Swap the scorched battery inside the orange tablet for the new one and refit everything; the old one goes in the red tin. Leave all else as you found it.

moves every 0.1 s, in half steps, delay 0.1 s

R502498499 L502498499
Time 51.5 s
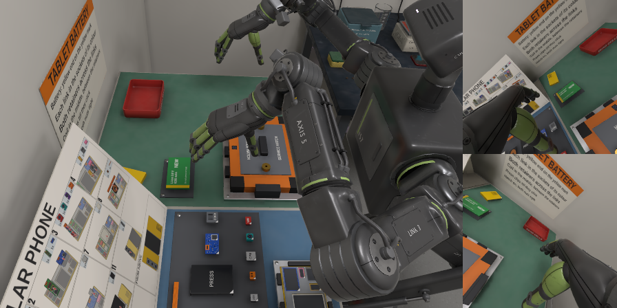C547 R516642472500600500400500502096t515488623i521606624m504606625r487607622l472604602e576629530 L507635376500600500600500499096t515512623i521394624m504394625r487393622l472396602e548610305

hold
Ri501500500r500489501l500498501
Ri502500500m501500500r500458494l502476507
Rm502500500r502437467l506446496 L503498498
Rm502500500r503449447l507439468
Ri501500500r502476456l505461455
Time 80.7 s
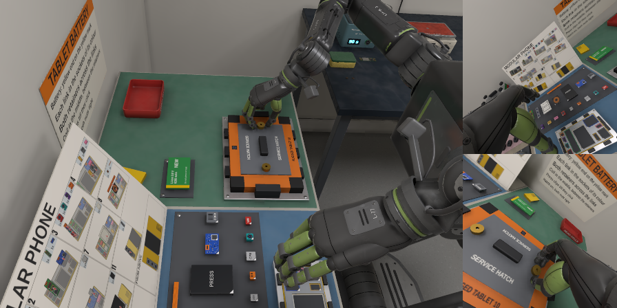C547 R532668436500600499401500512025t515527624i524567625m507567625r490541566l479539560e582604503 L541617308500600500600500504096t515512623i521394624m504394625r487393622l472396602e606607258

R501498502502608499500
R503498500502608499500e425486414
R503500500502608499500e440472413
R503500500502608499500e455458416
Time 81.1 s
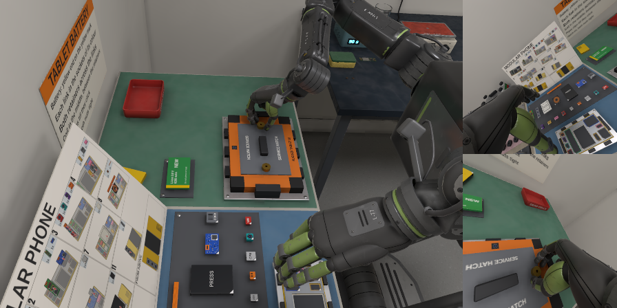C547 R532668436500600499440501580025t515527624i524567625m507567625r490541566l479539560e566599485 L541617308500600500600500504096t515512623i521394624m504394625r487393622l472396602e606607258

R503498500502608499500e469454420
R503496500502600499500e478466436
R503496500500562500500
hold
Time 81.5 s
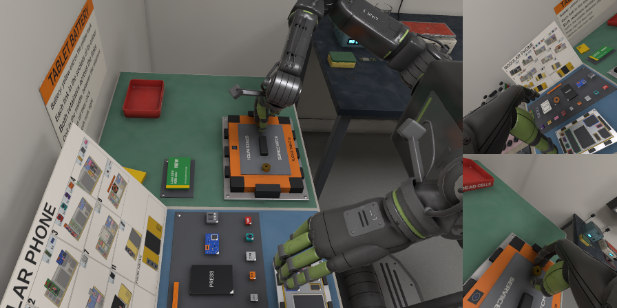C547 R532668436500600500511500599025t515527624i524567625m507567625r490541566l479539560e561593472 L541617308500600500600500504096t515512623i521394624m504394625r487393622l472396602e606607258

hold
R502498503500500500500
hold
Rt500504500i500495500m500495500
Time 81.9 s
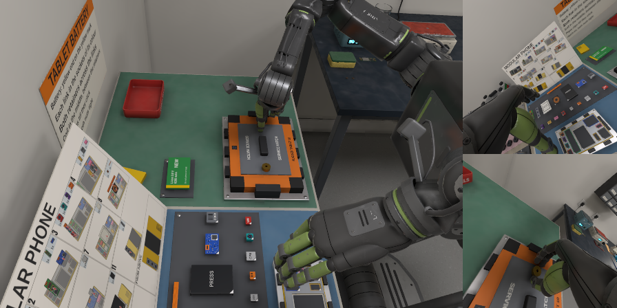C547 R533668436500600500515500599025t515527624i524567625m507567625r490541566l479539560e561593472 L541617308500600500600500504096t515512623i521394624m504394625r487393622l472396602e606607258

hold
R501500502t500504500i500495500m500495500
R501500502500498500500t500499500i500495500m500495500
Ri500495500m500495500
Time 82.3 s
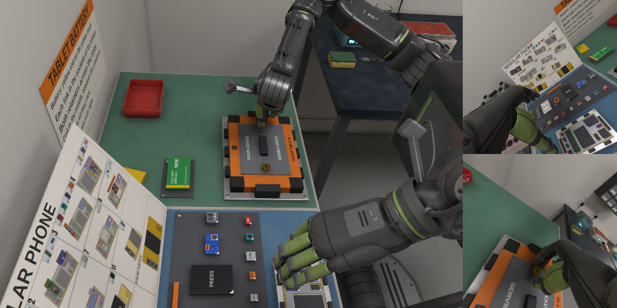C547 R533668436500600500514500599017t515530624i524562625m507562625r490541566l479539560e561593472 L541617308500600500600500504096t515512623i521394624m504394625r487393622l472396602e606607257

R502498503500498500500i500495500m500499500
R501498502500494500500t500505499i499498499m500498499e503490498
R501498502500480500500t501513497i498495498m499495497r500500498l500501498
R503498500500458500500t501515496i498494497m499493497r500500497l501500497
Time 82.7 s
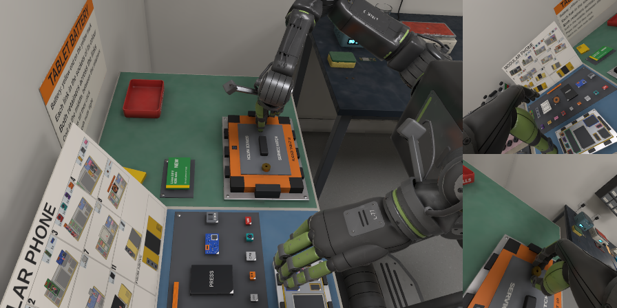C547 R533668436500600501510499600016t515529624i524559626m507560626r490541566l479539560e562592472 L541617308500600500600500504096t515512623i521394624m504394625r487393622l472396602e606607258

R501498502497426500500l501500497
R500498503497400500500i499493497r500500497l501500497
R502498503498388501500t500514496m500493497r500500497e545492564
R501498502500384503500t500516495i499492498m500493497l500500498
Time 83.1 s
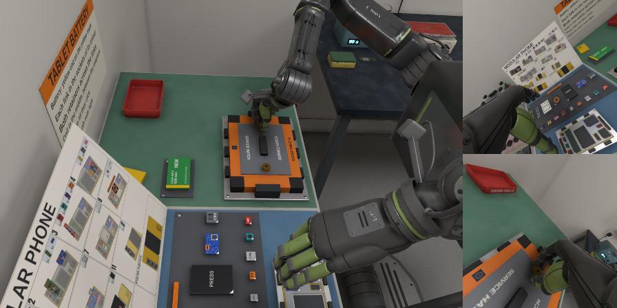C547 R532668436501600500451501587013t516531624i524559625m506559625r490540562l479539556e569590483 L541617308500600500600500504096t515512623i521394624m504394625r487393622l472396602e606607258

R501498502500384500500t500518494i498491497m500492496r500500497l500500498
R501498502500388500500t501519494l500500498e577548602
R501498502498394501500m500491496r500501497l500501498
R502498503498400501500t500519494l500501498
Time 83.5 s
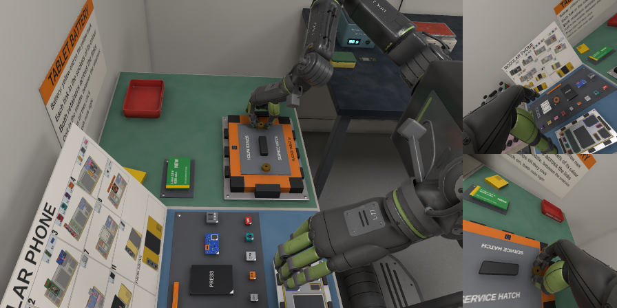C547 R532668436501600500402501520013t515531624i523559625m506559625r490540559l479539553e584598503 L541617308500600500600500504096t515512623i521394624m504394625r487393622l472396602e606607258

R501498502498410501500e564530549
R501498502498422501500t500518494i498490496r499501498l500501499
R501498502500430500500
R500498503500432500500
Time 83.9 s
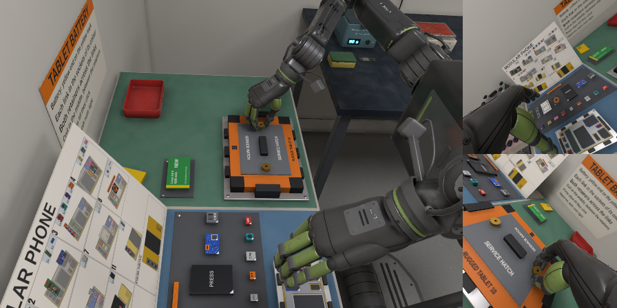C547 R533668436500600500411500455012t515532624i523559625m506559625r490541557l478541552e595603510 L541617308500600500600500504096t515512623i521394624m504394625r487393622l472396602e606607257

R500496503498432501500e510526510
R500496503497434500500t499518494r500502499l500501499e496540505
R500498503499432498500e486544501
R498498501500426500500e471546492
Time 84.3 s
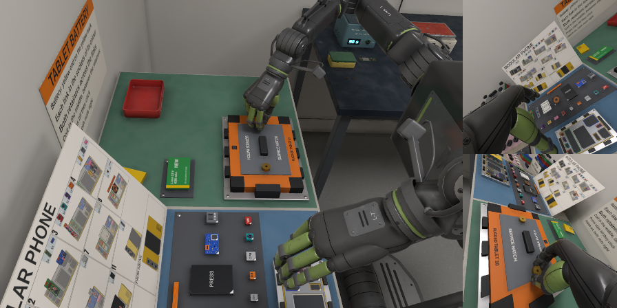C547 R532668436500600500444500417013t515532624i523559625m506559625r490543556l478542551e594610512 L541617308500600500600500504096t515512623i521394624m504394625r487393622l472396602e606607258

R500498500500416500500e459544483
R501498502500408497500
R501498502500396497500
R500498500500388497500
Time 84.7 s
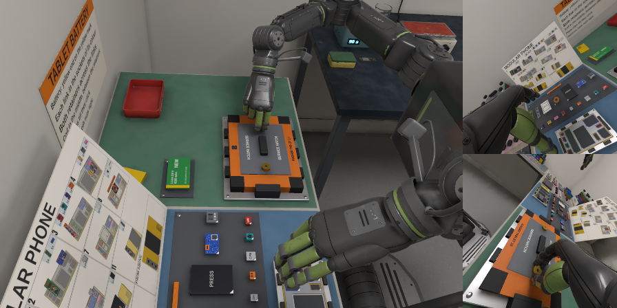C547 R533668436499600501506501400012t515532624i523559625m506559625r490543556l478542550e583617506 L541617308500600500600500504096t515512623i521394624m504394625r487393622l472396602e606607258

R500496500500384497500
R503496500499384498500e421496424
R503498500500384497500e429488421
R503496500502384499500
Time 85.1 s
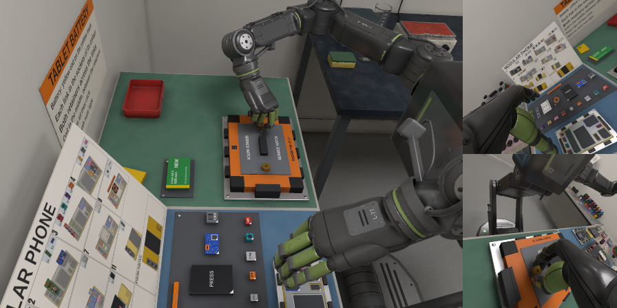C547 R533668436499600500580501441012t515532624i523559625m506559625r490543556l478542550e567617491 L541617308500600500600500504096t515512623i521394624m504394625r487393622l472396602e606607258

R502496499502384499500e454464427
R502494499502384499500e464430427
R503492500502384499500e475428436
R503492500502402499500e486452455
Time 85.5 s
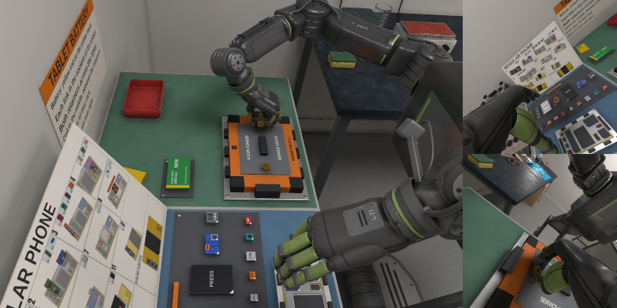C547 R532668436499600499597501524012t515532624i523559625m506559625r490543556l478542550e560606477 L541617308500600500600500504096t515512623i521394624m504394625r487393622l472396602e606607258

R503492500503448498500e494476476
R503492500502484499500
hold
hold
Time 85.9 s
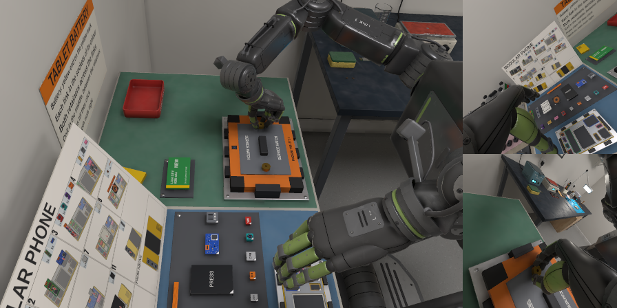C547 R532667436500600500583500556013t515532624i523559625m506559625r490543556l478542550e559603474 L541617308500600500600500504096t515512623i521394624m504394625r487393622l472396602e606607258

R503496500t499511497i499494499m500494498
R503500500500504500500t500502500i500499500m500499500
R503498500500516500500t500498500i500502500m500502500
R503498500500534500500t500496500i500504500m500504500
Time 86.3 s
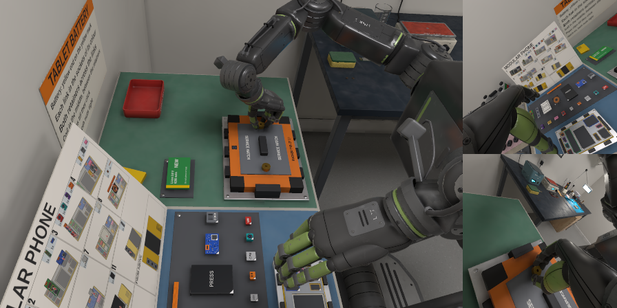C547 R533667436500600500586500551016t515530625i524560626m506561626r490543556l478542550e559603474 L541617308500600500600500504096t515512623i521394624m504394625r487393622l472396602e606607258

R503500500500566500500t500496499i500505499m500505499
R501500502500594500500e514508532
R501500502500604500500t500499500m500503500r500499502l500499501
R501498502498606501500i500502500r500496504l501497503e533504555
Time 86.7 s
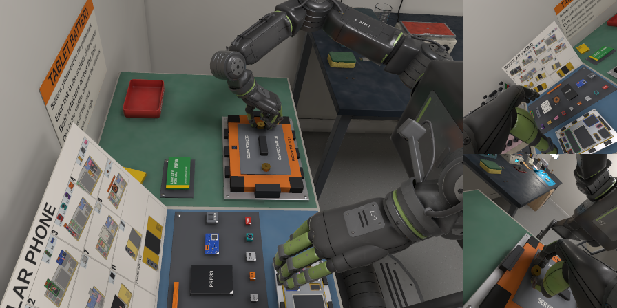C547 R533668435500600501600500491024t514526624i524565625m506565625r490543556l478542551e562605481 L541617308500600500600500504096t515512623i521394624m504394625r487393622l472396602e606607257

R502498503498608501500i500501501r500499505l500498504
R502498503500608500500i500501501m500501500r500499503l501499506e553500568
R501498502500608500500t501500500r500500506l501500505
R501498502498606501500r500499505e567498567
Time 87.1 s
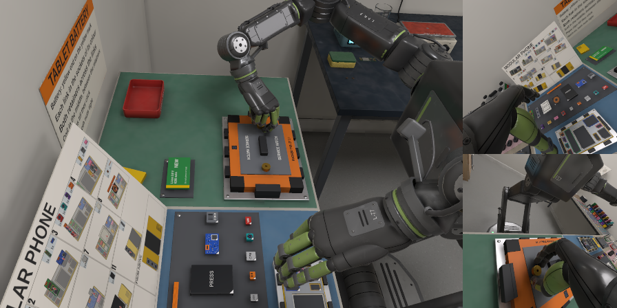C547 R532668435500600501561501421025t514527624i524567626m506567625r490541562l479540557e573606495 L541617308500600500600500504096t515512623i521394624m504394625r487393622l472396602e606607258

R501498502498606501500r500499504l500500502
R501498502500604500500r500500502e572492553
R503498500500596500500l500500501
R502496499498586501500
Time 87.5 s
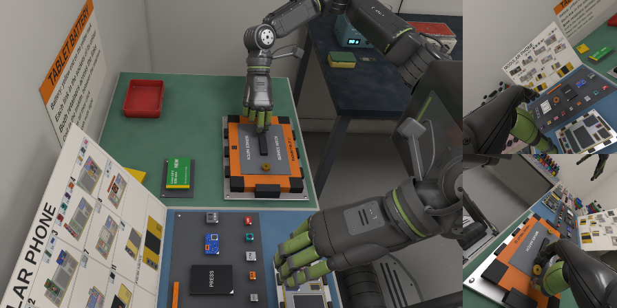C547 R532668436501600501488501401025t515527624i524567626m506567625r490540566l478539559e588604507 L541617308500600500600500504096t515512623i521394624m504394625r487393622l472396602e606607258

R502498499498580501500e541478517
R503498500500570500500
R503498500500564500500
R503498500500564500500e510498503
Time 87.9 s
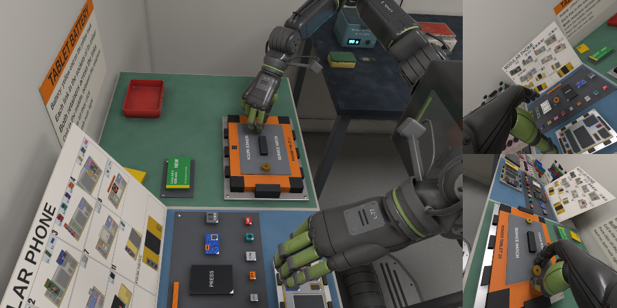C547 R532668436500600500438500422025t515527624i524567626m506567625r490540566l478539559e595599509 L541617308500600500600500504096t515512623i521394624m504394625r487393622l472396602e606607258

R502498499500566500500e502518506
R501498502500568500500e492526503
R500498503500568500500e482524496
R498498501500578500500e464528490
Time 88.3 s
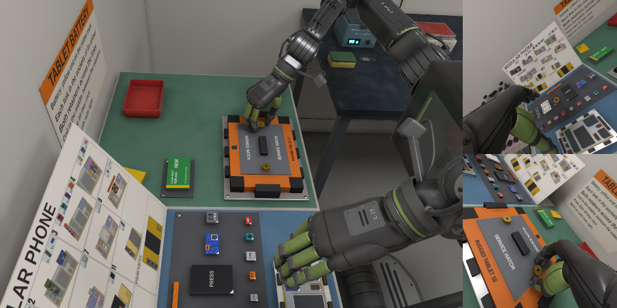C547 R533668436500600500408500461025t515527624i524567626m506567625r490540566l478539559e594603510 L541617308500600500600500504096t515512623i521394624m504394625r487393622l472396602e606607258

R500498500500590500500
R500498500500600500500
R500498500502604499500
R502498499502606499500e415468417
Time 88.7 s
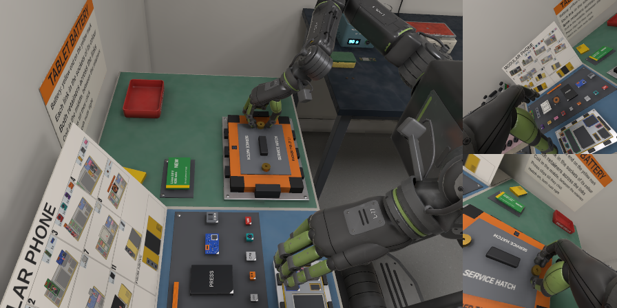C547 R532668436500600499405501533025t515527624i524567626m506567625r490540566l478539559e579603500 L541617308500600500600500504096t515512623i521394624m504394625r487393622l472396602e606607258

R503498500502610499500e422468409
R501498502502608499500
R503500500502608499500e448476416
R504500502502608499500e463458417
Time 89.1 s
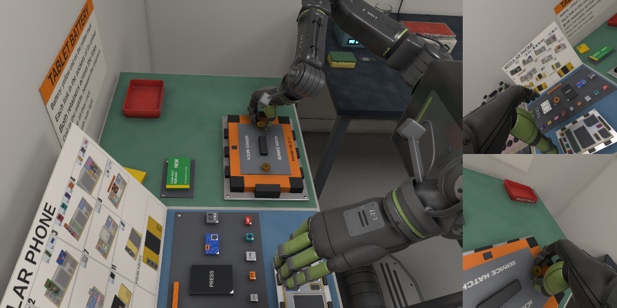C547 R532668436500600499459501591025t515527624i524567626m506567625r490540566l478539559e565598482 L541617308500600500600500504096t515512623i521394624m504394625r487393622l472396602e606607258

R504496502502608499500e476458427
R503496500500580500500e486476453
R501496502500534500500
hold
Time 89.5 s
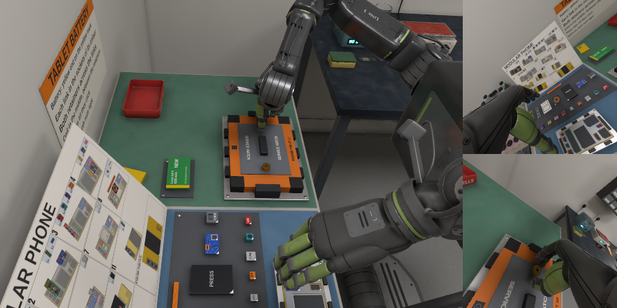C547 R533667436500600500514500599025t515527624i524567626m506567625r490540566l478539559e562592472 L541617308500600500600500504096t515512623i521394624m504394625r487393622l472396602e606607258

R502500503500500500500
hold
Ri500498500m500499500
Rt500504500i500494500m500495500
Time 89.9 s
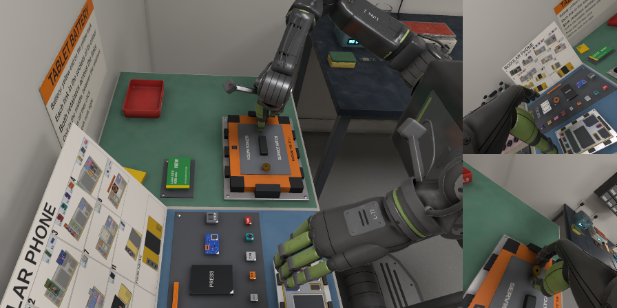C547 R533668436500600500515500599025t515527624i524566626m506567625r490540566l478539559e562592472 L541617308500600500600500504096t515512623i521394624m504394625r487393622l472396602e606607258

hold
Rt500504500i500494500m500495500
R501500502500498500500t500504500i500494500m500495500
Rt500499500i500499499m500495500
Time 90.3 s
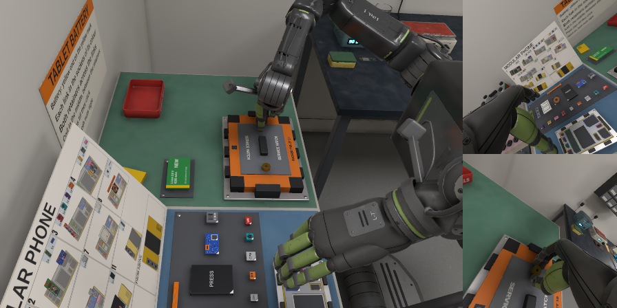C547 R533668436500600500514500599016t515530624i524560626m506561626r490540566l478539559e562592472 L541617308500600500600500504096t515512623i521394624m504394625r487393622l472396602e606607258

R501498502500498500500t500501500i499497499m500499500
R501498502500486500500t501509498i499494498m500497498r500500499l501500499
R501498502498468501500t501517495i498490497m500494496r500500497l501500497
R501498502498440501500t501515495i498491497m500494497
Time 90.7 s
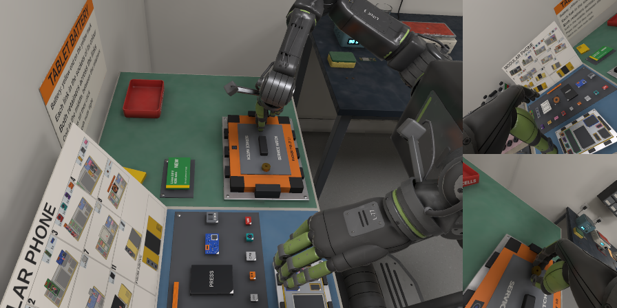C547 R533668436500600500502500600014t515531624i524559626m506560625r490540565l479540558e562592473 L541617308500600500600500504096t515512623i521394624m504394625r487393622l472396602e606607258

R501498502500408500500i498491497r500500497e527486538
R501498502500390500500t501514496m500494498r500500497l500500498
R501498502498386501500t501516495i498490497m500493497l500500498e553496575
R501498502498386501500t501518495i498489497m499492497r500500497l500501498
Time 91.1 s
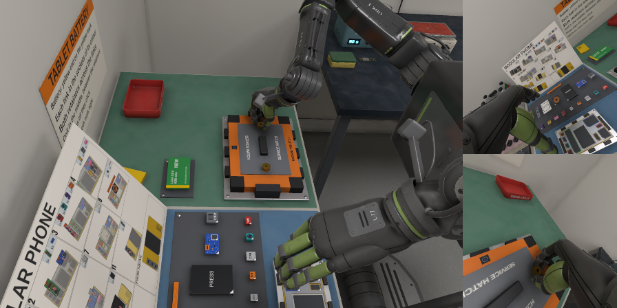C547 R532668436500600500432500573013t515531624i524559626m506559625r490540561l479540555e571590485 L541617308500600500600500504096t515512623i521394624m504394625r487393622l472396602e606607258

R501498502500384500500t502520493i498488496m499491496r500500497l500501498e574542602
R501498502500390500500l500501498
R501498502500398500500r500501497l500501498
R501498502500408500500l500501498
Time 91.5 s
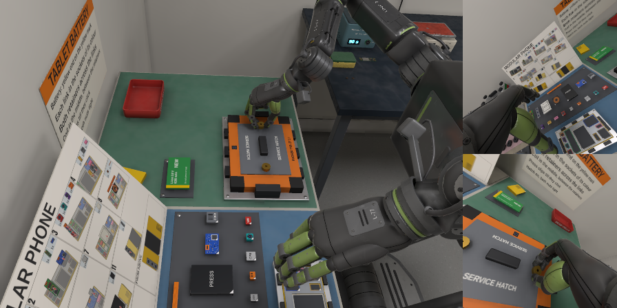C547 R532668436501600500400501498012t515532624i525558626m506559625r490540558l478541553e587599505 L541617308500600500600500504096t515512623i521394624m504394625r487393622l472396602e606607258

R500498500498418501500
R500498500498426501500e537514525
R501498502500430500500r499502499
R500498500500432500500e510522510
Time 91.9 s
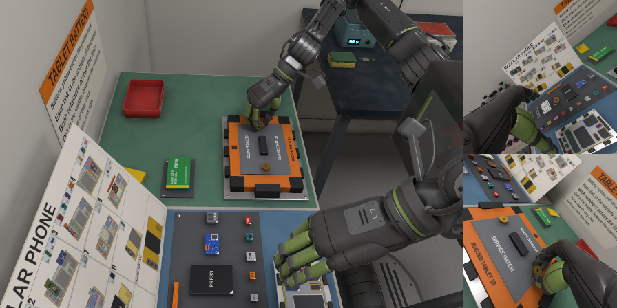C547 R532668436500600501418500443012t515532624i525558626m506559625r490541556l478542551e595603511 L541617308500600500600500504096t515512623i521394624m504394625r487393622l472396602e606607257

R500498500500432500500e499542508
R500496500498432501500e490544503
R501498502500426500500e480542498
R501498502501418502500e465546487
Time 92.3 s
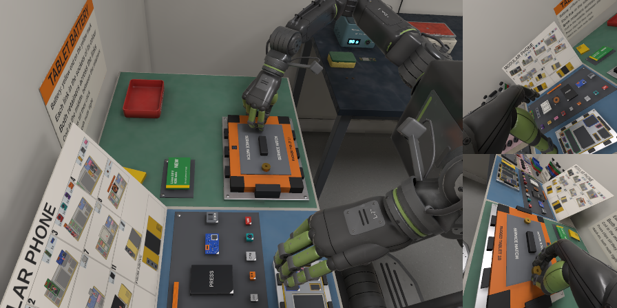C547 R532668436500600500457500410012t515532624i525558626m506558625r490543556l478542551e593612511 L541617308500600500600500504096t515512623i521394624m504394625r487393622l472396602e606607258

R502498499500412500500
R503498500500400500500
R503498500500390500500
R502498499500384500500
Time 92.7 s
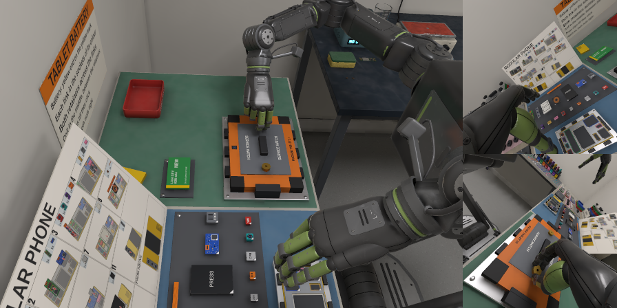C547 R533667436500600500529500404011t515532624i525558626m506559625r490543556l478542551e580617504 L541617308500600500600500504096t515512623i521394624m504394625r487393622l472396602e606607258

R502498499500384500500e421502427
R503500500501384502500e428490424
R503498500501384502500
R503496500501384502500e449476428
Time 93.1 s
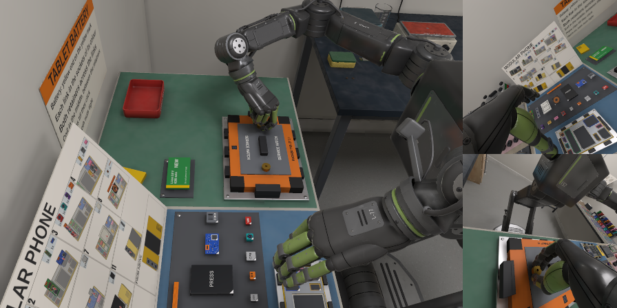C547 R533667435500600499593500462011t515532624i525558626m506559625r490543556l478542551e565617488 L541617308500600500600500504096t515512623i521394624m504394625r487393622l472396602e606607258

R503496500501384502500e460442429
R503494500502384503500e474420434
R504494502502390503500t503519494i496487495m500493497e485434448
R502494503503428500500
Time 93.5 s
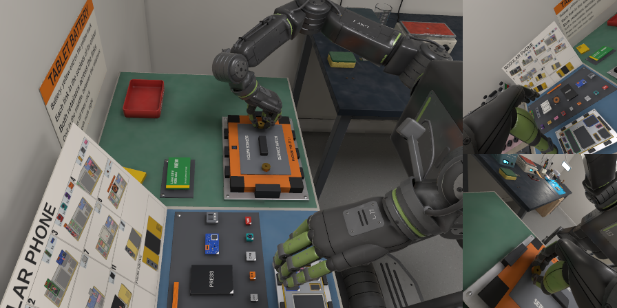C547 R533667435500600499589500545012t515532624i525559626m506559625r490543556l478542551e559604475 L541617308500600500600500504096t515512623i521394624m504394625r487393622l472396602e606607258

R501496502503472500500
hold
hold
hold
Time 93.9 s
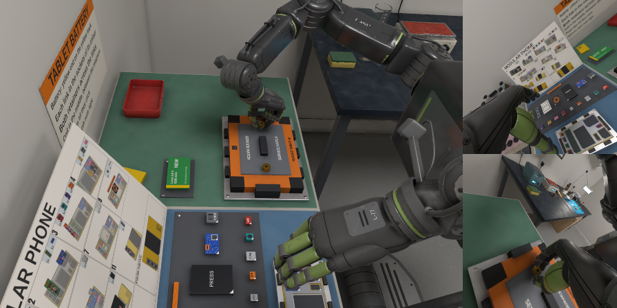C547 R533667435500600500583500556012t515532624i524559626m506559625r490543556l478542551e559603474 L541617308500600500600500504096t515512623i521394624m504394625r487393622l472396602e606607258

R502496503
R502494503
R502490503
R501490502
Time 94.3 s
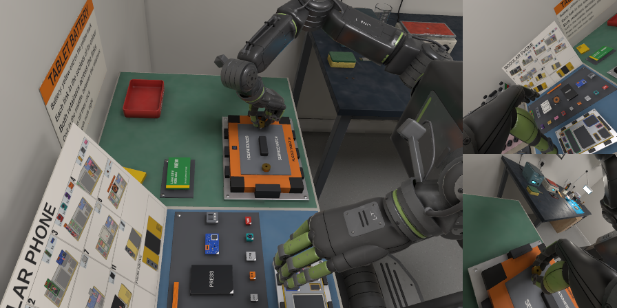C547 R533666436500600500583500556012t515532624i524559626m506559625r490543556l478542551e559602474 L541617308500600500600500504096t515512623i521394624m504394625r487393622l472396602e606607258

hold
R501496502
hold
hold
R499480498500502500500e502480493
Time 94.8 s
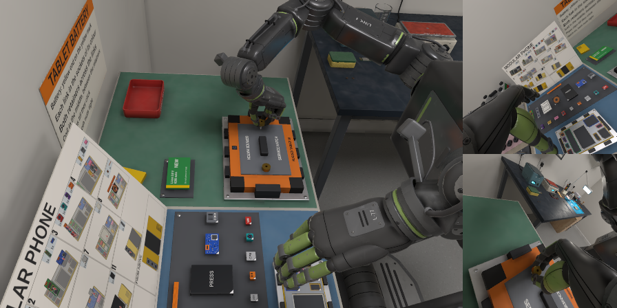C547 R533665435500600500583500555012t515532624i524559626m506559625r490543556l478542551e559602474 L541617308500600500600500504096t515512623i521394624m504394625r487393622l472396602e606607258

R492464493500512500500e502466483
R476468478500544500500e494482472
R461484462500576500500e486504465
R453496456500588500500e481520466
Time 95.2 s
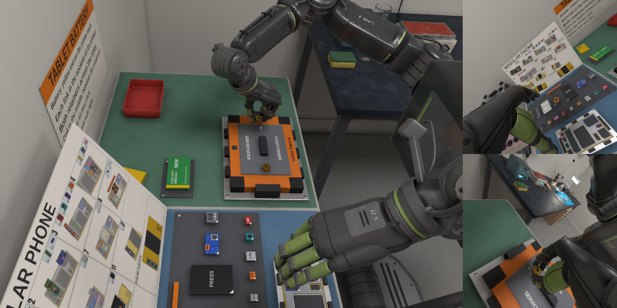C547 R527659430500600500597500526012t515532624i524559626m506559625r490543556l478542551e558599468 L541617308500600500600500504096t515512623i521394624m504394625r487393622l472396602e606607257

R450498455498592501500
R449498454498594501500
R450498452500592500500
R450500452501592502500
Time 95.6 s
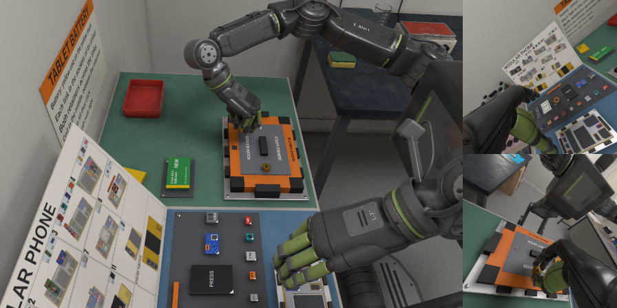C547 R516659420501600500591499458012t515532624i524559626m506559625r490543556l478542551e555604464 L541617308500600500600500504096t515512623i521394624m504394625r487393622l472396602e606607257

R450500452500592503500
R450498455498594501500e503526523
R450498455498594501500
R454506460500590503500
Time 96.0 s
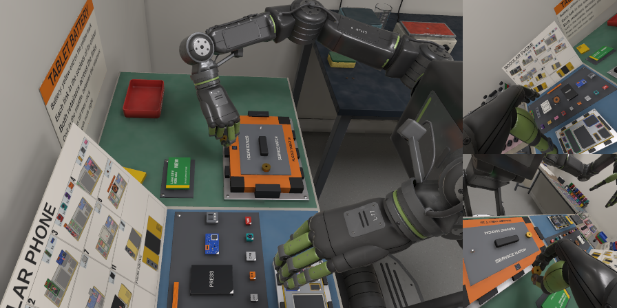C547 R504660409501600501541500409012t515532624i524559626m506559625r490543556l478542551e555608467 L541617308500600500600500504096t515512623i521394624m504394625r487393622l472396602e606607257

R462518464500582503500
R476544476498550501500t502520493i498487495
R489566489498518501500e496528498
R498566497e494530495
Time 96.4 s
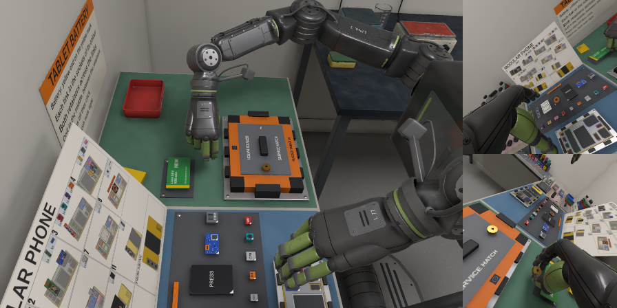C547 R498669403501600500503500400012t515532624i524558626m506559625r490543556l478542551e555611469 L541617308500600500600500504096t515512623i521394624m504394625r487393622l472396602e606607258

R501546502500500503500e498522501
R502526503
R502512503
R503504500
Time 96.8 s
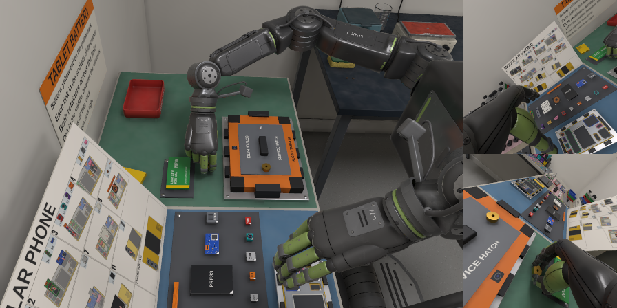C547 R498676403500600500503500400012t514532624i525558626m506559625r490543556l478542551e555614469 L541617308500600500600500504096t515512623i521394624m504394625r487393622l472396602e606607257

hold
hold
hold
Rt501510497i498494498m500497499
Rt501500500i500499500m500499500
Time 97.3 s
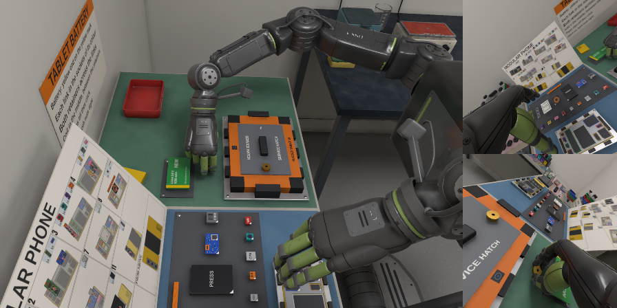C547 R498677403500600500503500400012t514532624i524558626m506559625r490543556l478542551e555615469 L541617308500600500600500504096t515512623i521394624m504394625r487393622l472396602e606607257

Rt500498500i500502500m500502500
R502496503t500496500i500504500m500504500
Rt500492500i500512499m500510500r500499502l500499501
R501496502t500492500i499512499m500511500r501497503l500500503
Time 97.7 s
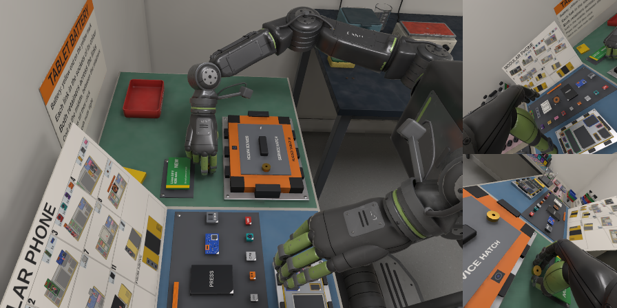C547 R498676403500600500503500400022t514527624i525564626m506564625r490542556l478542551e555615469 L541617308500600500600500504096t515512623i521394624m504394625r487393622l472396602e606607257

R501494502t501496500i499507499m501507500r500498506l500499504
R501490502t501500500i499501500m501502500r500499504
R501484502r500500503l501498504
R504480502t500501500r500500502
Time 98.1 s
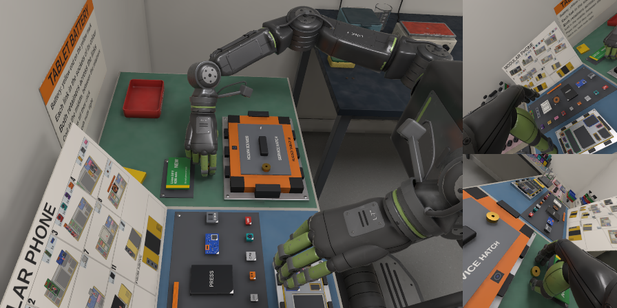C547 R498675403500600500503500400032t515523624i524570625m506570625r490540562l478540556e555614469 L541617308500600500600500504096t515512623i521394624m504394625r487393622l472396602e606607257

R504486502r500500502l501499503
R501494502r500500502
Rr500500502l500500502
Rr500500502
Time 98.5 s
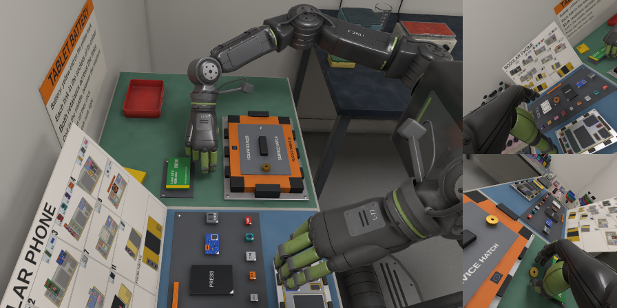C547 R498673403500600500503500400032t515523624i523570625m507570625r490540564l479539559e555613469 L541617308500600500600500504096t515512623i521394624m504394625r487393622l472396602e606607257

R501494502
R501476502t501508498i500496499m500496499r500501500l501500499
R504454502500502500500t500501500i500499500m500499500r500500501l501500500
R513442500500512500500t501511498i500495499m500495499r500500499l501500499e512462516
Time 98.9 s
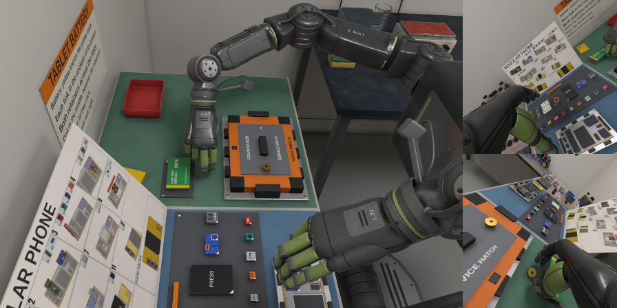C547 R498668403500600500502500400025t516528623i523568625m507568625r490540565l479539559e555611469 L541617308500600500600500504096t515512623i521394624m504394625r487393622l472396602e606607257

R520440500500528500500t499497501i500501501m500501501r500500501l500500501e522446528
R524458499500554500500t500507498i500496499m500496499r500500499l500500499e533436540
R526480500500576500500t499495501i500502500m500502500r500500501l500500501e540426535
R526490498498578501500m500501500e538414513
